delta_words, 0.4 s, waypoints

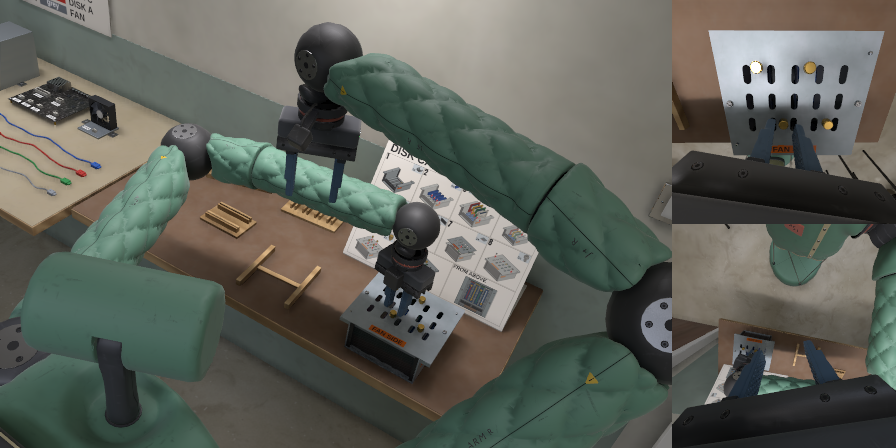R 36 552 785, 0 100 0, -100 0 10, 54. L 243 921 933, 0 100 0, 72 0 -70, 25. Base. Camera 1034, 8 61 79, 99 -13 0

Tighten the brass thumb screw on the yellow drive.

R right 0 L down 11 tipleft 1 B500500500
